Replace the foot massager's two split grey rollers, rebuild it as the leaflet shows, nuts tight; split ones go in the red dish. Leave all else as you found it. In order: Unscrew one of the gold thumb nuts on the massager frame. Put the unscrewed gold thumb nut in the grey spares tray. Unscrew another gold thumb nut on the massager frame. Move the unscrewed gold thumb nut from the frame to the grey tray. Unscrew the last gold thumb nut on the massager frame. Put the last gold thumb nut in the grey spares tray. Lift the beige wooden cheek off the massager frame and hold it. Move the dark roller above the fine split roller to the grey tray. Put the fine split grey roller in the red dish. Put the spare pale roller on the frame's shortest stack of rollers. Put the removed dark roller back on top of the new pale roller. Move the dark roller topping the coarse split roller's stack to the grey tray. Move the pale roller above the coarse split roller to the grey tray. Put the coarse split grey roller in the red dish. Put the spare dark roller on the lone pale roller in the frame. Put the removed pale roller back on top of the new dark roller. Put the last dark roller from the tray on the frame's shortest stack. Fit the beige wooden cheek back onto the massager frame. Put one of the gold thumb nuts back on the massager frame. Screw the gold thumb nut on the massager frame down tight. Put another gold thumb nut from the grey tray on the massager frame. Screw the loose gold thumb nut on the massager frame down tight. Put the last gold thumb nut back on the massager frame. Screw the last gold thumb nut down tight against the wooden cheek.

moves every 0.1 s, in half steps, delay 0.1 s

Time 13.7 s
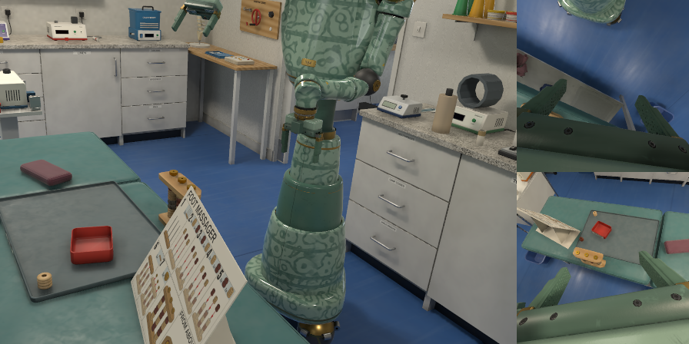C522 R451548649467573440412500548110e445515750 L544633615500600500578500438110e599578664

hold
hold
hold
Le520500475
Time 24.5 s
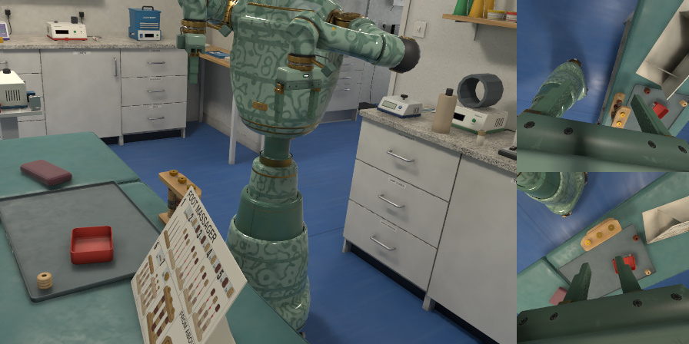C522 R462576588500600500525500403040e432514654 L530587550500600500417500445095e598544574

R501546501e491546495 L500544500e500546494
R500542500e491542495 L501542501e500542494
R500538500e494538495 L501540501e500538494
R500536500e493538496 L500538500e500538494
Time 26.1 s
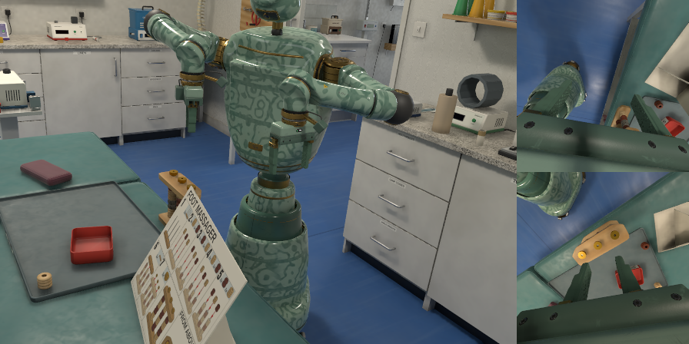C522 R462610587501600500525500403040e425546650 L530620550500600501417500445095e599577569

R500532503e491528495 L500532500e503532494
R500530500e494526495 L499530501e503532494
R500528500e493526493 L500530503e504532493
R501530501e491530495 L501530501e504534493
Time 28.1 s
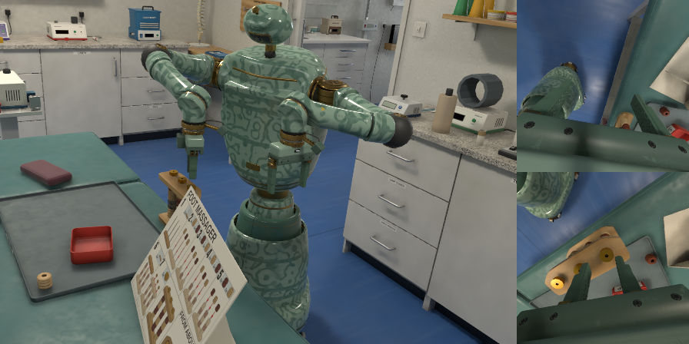C522 R465644579500600501524501403040e426571638 L530632550500600500417500445095e600590566

hold
hold
R501498501
R501500501500498500495
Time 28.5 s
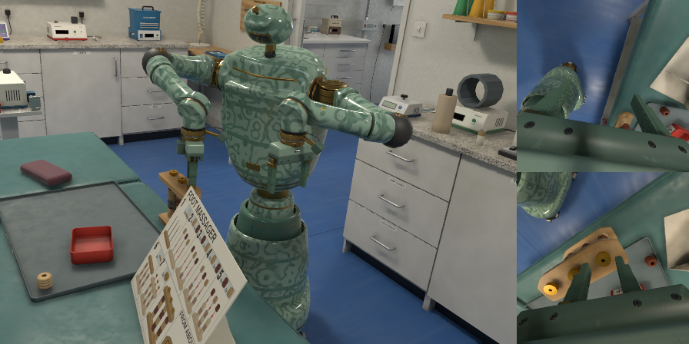C522 R465645579500600500524500403040e427572638 L530632550499600500417499445095e600590566

R500512500500494500500
R500526500500490500500
R500530500500490500500
R500526500
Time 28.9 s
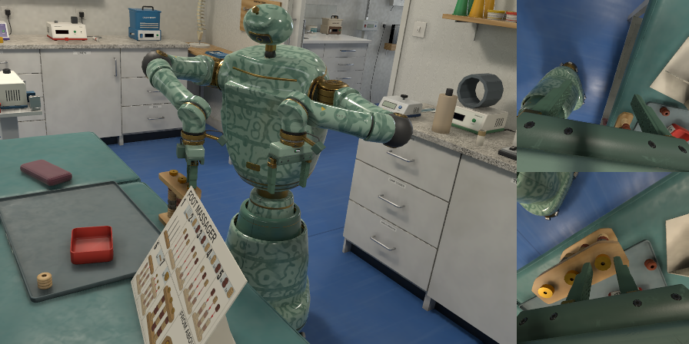C522 R465649579500600500530500405035e426575637 L530632550499600500417500445095e600590566

R501514501
hold
hold
R500498500500500500482
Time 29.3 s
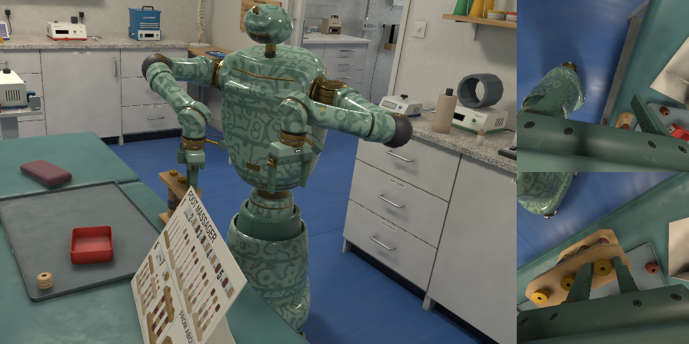C522 R465651579500600500530500405035e427576637 L531632550499600500417500445095e600590566

hold
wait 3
R500500500
R500502500500496500500
R500502500500488500500
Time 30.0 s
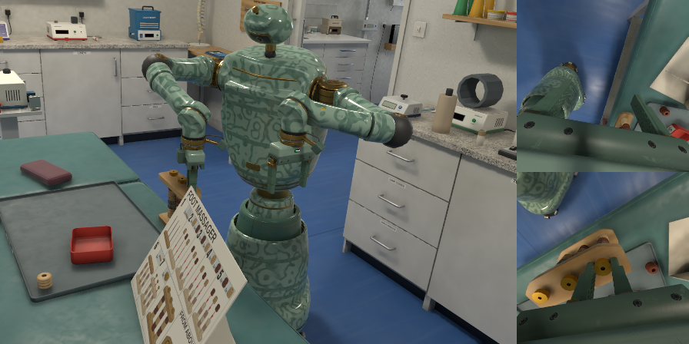C522 R465651579500600500531500405025e427576637 L531632550499600500417499445095e600590566

R500502500500480500500
R500502500500468500500
R500502500500450500500
R500504500500424500500
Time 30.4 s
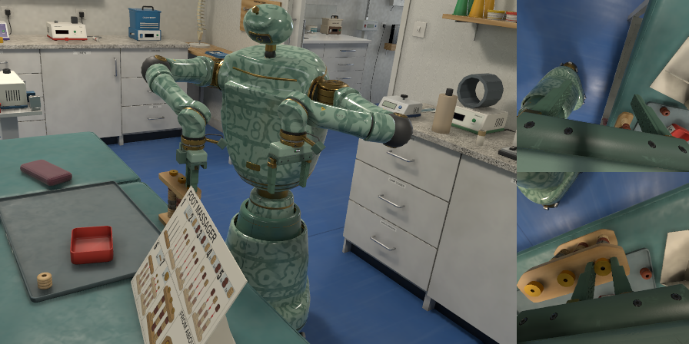C522 R465651579500600500553500415025e426579637 L531632550499600500417500445095e600591566

R499504501500402500500
R500504503500392500490
R500504503501388501500
R500504503503388500500
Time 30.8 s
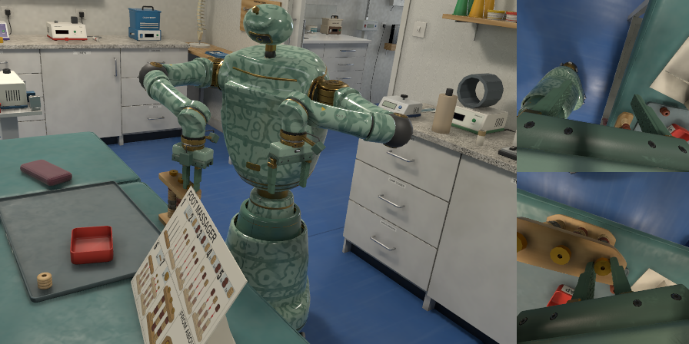C522 R465651578500600499597500477024e424585638 L531632550499600500417500445095e600590566

R500504503503390500500
R500504503501390501500
R500504503501388501500
R499504501503388500500
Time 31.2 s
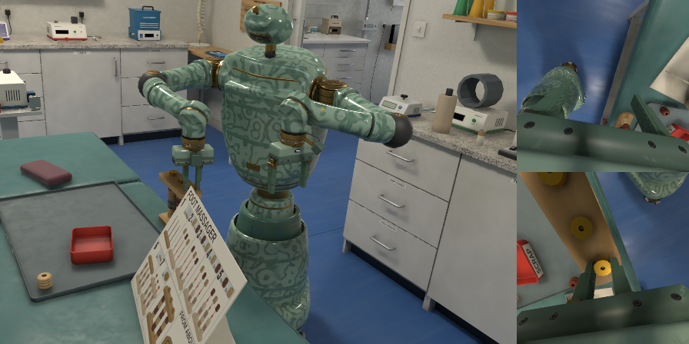C522 R465651578500600500583500556024e423592638 L531632550499600500417500445095e600590566

R500504503503390500500
R500504503503390500500
R500504503503388500500
R500504503501388501500
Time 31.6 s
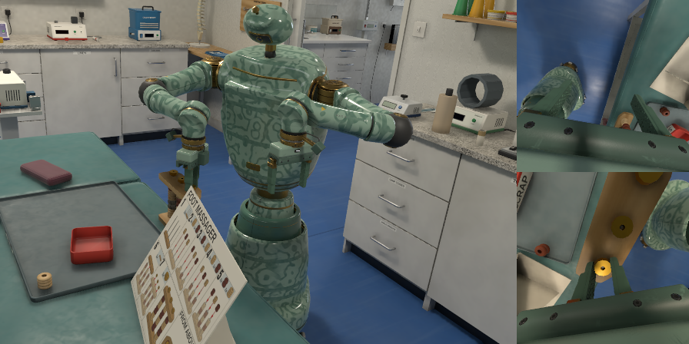C522 R465651578500600500516500599024e424598638 L531632550499600500417500445095e600590566

R500504503503388500500
R500504503503388500500
R500504503503388500500
R500504503503390500500
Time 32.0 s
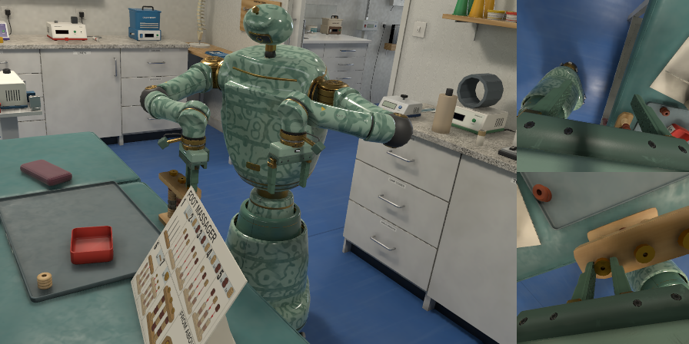C522 R465651578500600500438500578024e425603639 L531632550499600500417500445095e600590566

R500504503503390500500
R500504503501390501500
R500504503501388501500
R500504503503388500500
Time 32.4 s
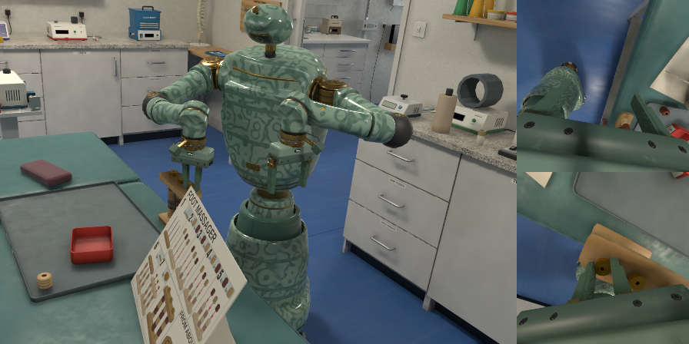C522 R465651578500600500400500508024e427609639 L531632550499600500417500445095e600590566

R500504503503388500500
R500504503503388500500e519534503
R500504503503396500500
R500504503501434499500
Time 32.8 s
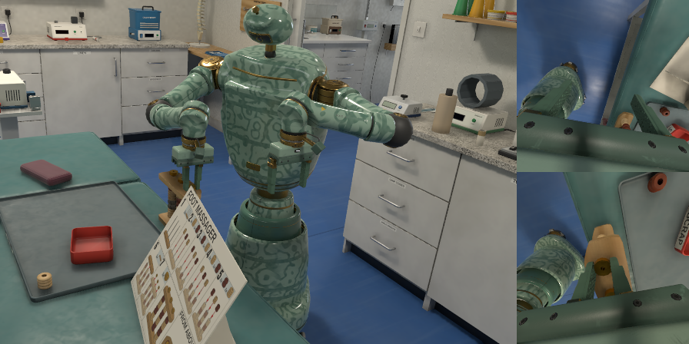C522 R465651578500600500425500433024e430615639 L531632550499600500417500445095e600590566

R500504503500476500500
hold
hold
R500500500500500500500
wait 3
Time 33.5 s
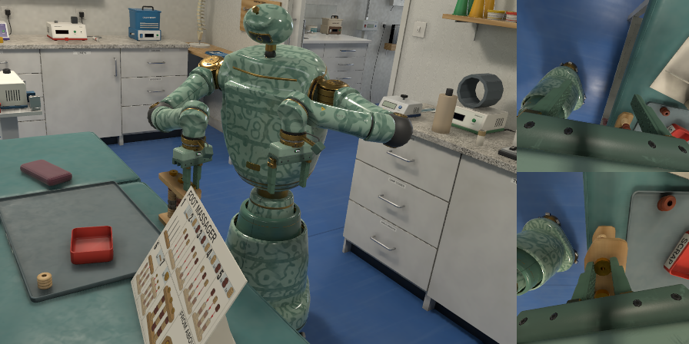C522 R465651578500600499433500426024e430615639 L531632550499600500417500445095e600590566

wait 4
R500500500500500500511
hold
hold
R501498501
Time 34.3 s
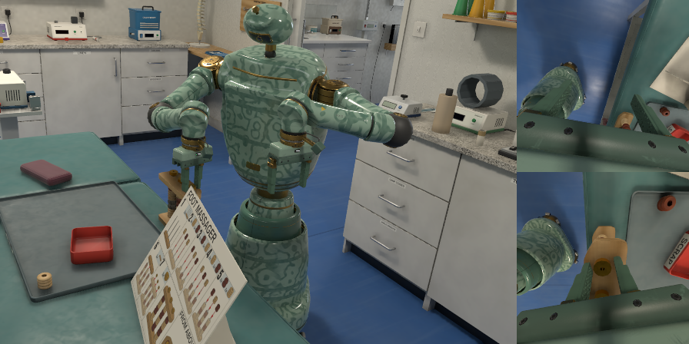C522 R465651578500600500433500426035e431615639 L531632550499600500417500445095e600590566

R500498503500510500500
R500500503500548500500
R500502503500586500500
R500502503499604501500
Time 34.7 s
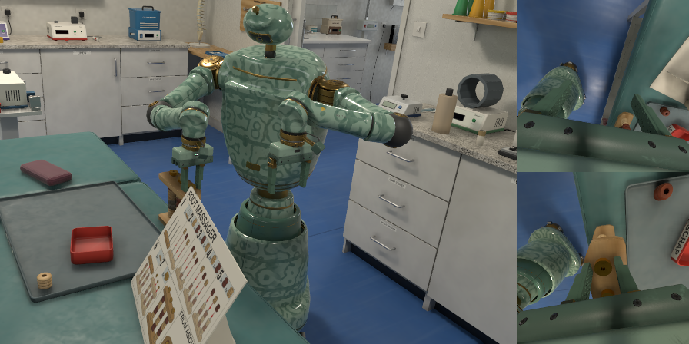C522 R465651578500600500412500453035e429613639 L530632550499600500417500445095e600590566

R499500501499608501500
R500498500500608500500
R501498501499606499500e491478498
R501500501497606500500
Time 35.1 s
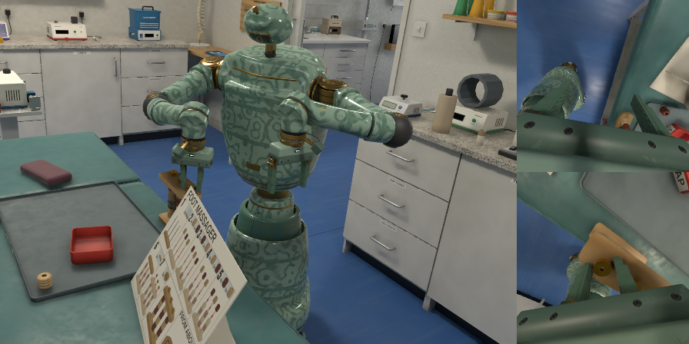C522 R465651579500600500405500531035e426607639 L531632550499600500417500445095e600590566

R500500500499606501500
R500498500500606500500
R499498501499608499500
R499498501497608500500
